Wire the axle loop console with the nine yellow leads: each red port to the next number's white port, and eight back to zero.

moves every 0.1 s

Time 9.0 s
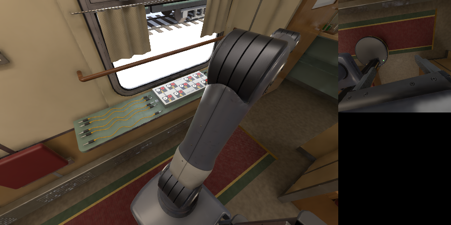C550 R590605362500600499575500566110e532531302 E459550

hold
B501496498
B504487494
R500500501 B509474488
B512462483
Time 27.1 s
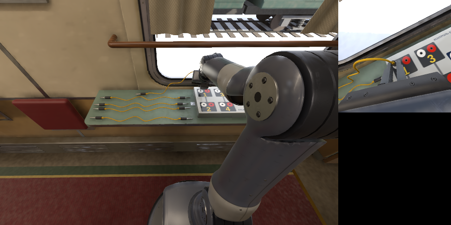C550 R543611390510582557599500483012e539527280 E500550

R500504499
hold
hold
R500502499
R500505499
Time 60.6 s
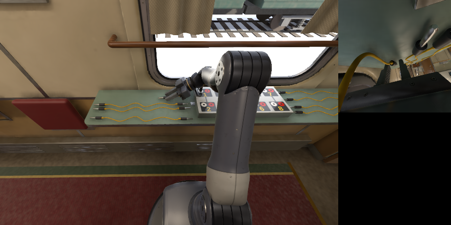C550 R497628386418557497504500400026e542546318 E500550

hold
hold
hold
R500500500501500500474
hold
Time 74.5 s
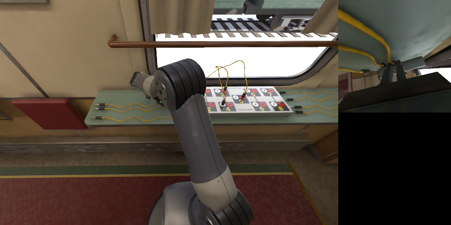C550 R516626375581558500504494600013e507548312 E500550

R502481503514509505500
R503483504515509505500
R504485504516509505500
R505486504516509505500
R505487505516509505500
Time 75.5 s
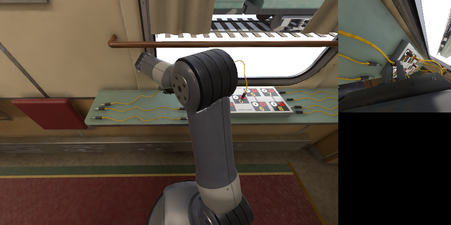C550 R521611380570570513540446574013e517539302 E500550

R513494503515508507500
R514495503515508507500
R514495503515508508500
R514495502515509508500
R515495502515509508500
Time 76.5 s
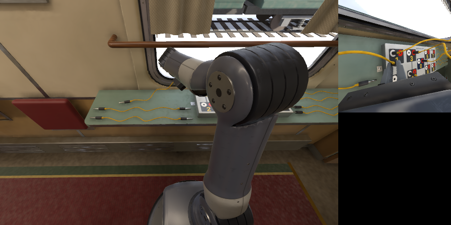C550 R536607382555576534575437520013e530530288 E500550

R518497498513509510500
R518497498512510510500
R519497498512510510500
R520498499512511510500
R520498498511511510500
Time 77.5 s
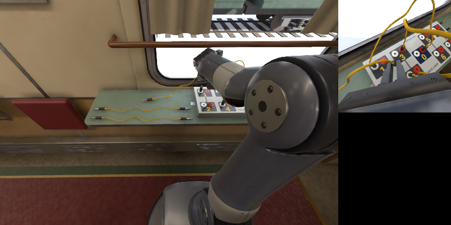C550 R557605381542579545589473464013e538527276 E500550

R517500506507515510500
R513500511506515510500
R510501515506515509500
R509501516505515508500
R507501514504513507500
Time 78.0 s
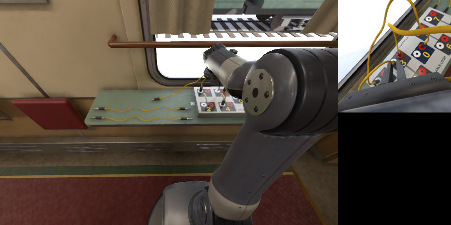C550 R564605387541581543580492440013e539528283 E500550

R505500510503510505500
R503500506502506503500
R501500502501503501500
hold
hold
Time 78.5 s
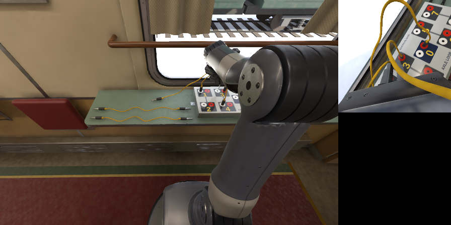C550 R566606391541582541571499430013e540529287 E500550

hold
hold
R501503499
R501507499500500501500
R500510500
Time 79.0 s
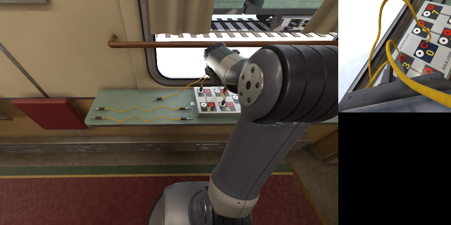C550 R566607390541582541571500430013e540529287 E500550

R500511500
R500509499
R500506499
R500503499
hold
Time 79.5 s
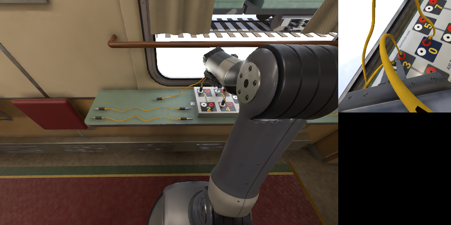C550 R565611391540582541571500430013e540530289 E500550

hold
hold
R501503499
R501506499
R501511499
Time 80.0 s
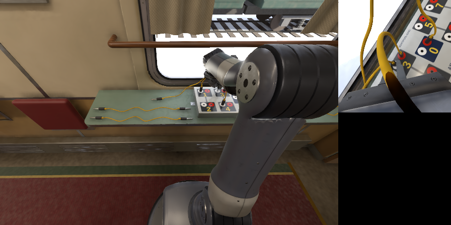C550 R565613391540582541571500430013e540530289 E500550

R500515499
R500517499
R501518499499499500500
R501518499
R501515499
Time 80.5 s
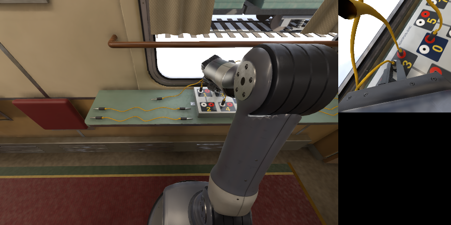C550 R565617391541581542572500431013e540530291 E500550

R501516499
R501514499
R501505499
R501496499
R501494499
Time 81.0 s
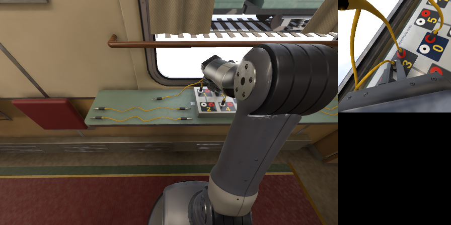C550 R565618390540582542572500431013e540530291 E500550

hold
hold
R501494499501500500510
R501494499501500500508
hold
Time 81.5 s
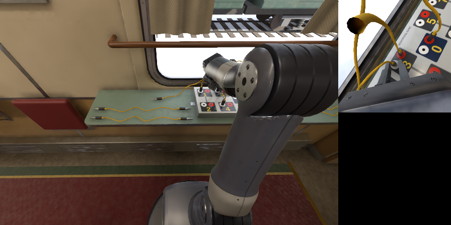C550 R566617390540582542572500431020e540530291 E500550

hold
R498500498
R495501495
R489499489499500501500
R481496483498501503500
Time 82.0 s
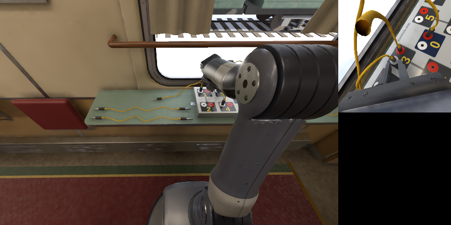C550 R563617388539582541572500431021e539530289 E500550

R472492480497503506506
R466490480496505511500
R465491484495507514500
R469492487494507516500
R474493491494507517500
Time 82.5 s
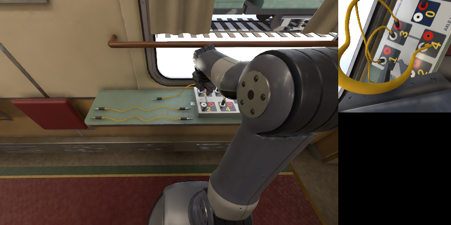C550 R545612379523593530563509423027e537528282 E500550

R480494494494508517500
R483496496494508517500
R484497497494507516500
R484496497494507516500
R484496497494508516500
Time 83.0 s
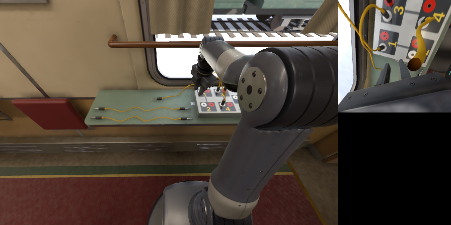C550 R535610377497598518547517413027e538528284 E500550

R484496497494508517500
R484496496494507517500
R484496496495507516500
R484497496495508516500
R484498497494508516500
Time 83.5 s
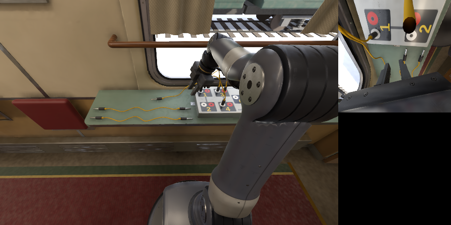C550 R526608375469595510528519406027e540529287 E500550

R484499500494507516500
R483501503494507516500
R483504505494508516500
R483505506494508516500
R483506506494507517500
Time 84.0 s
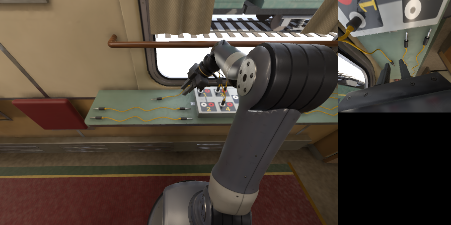C550 R517610377444582506509514401027e542532294 E500550

R484505506495507516500
R484506506495508516500
R484508506494508516500
R484510506494508516500
R487510505496506514500
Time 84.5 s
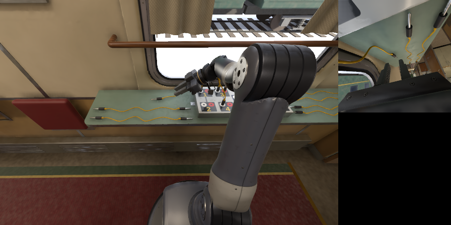C550 R508614381423563508492503400027e544535302 E500550

R491509503497505510500
R495506502498503506500
hold
hold
hold
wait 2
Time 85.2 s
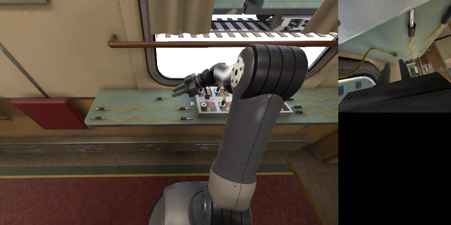C550 R506617382419557509489500401027e545537306 E500550

R500500499
R499500499
hold
R500499499
hold
R499500499
R492503501500496501500
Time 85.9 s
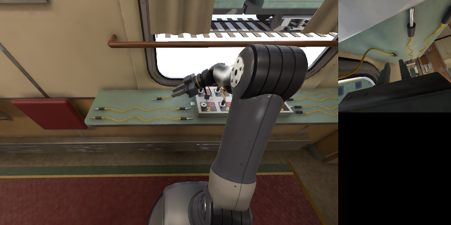C550 R505617381418557509489500401027e544537305 E500550

R483507503500492501500
R472512505500487500500
R466514506501484500500
R469517505500487500500
R477518502500492500500
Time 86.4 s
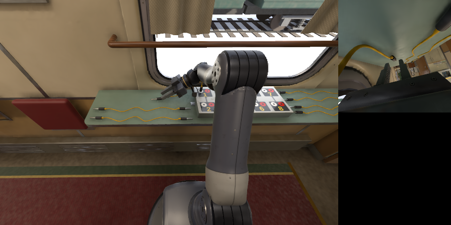C550 R490625384419557490512500401027e539545317 E500550

R488514500500496500500
R496509500
hold
hold
hold
hold
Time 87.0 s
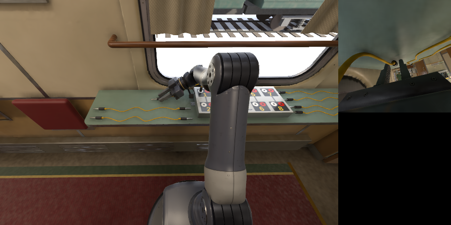C550 R488628384419557488514500401027e537548321 E500550

R500500499500500500474
hold
hold
R501499499
hold
hold
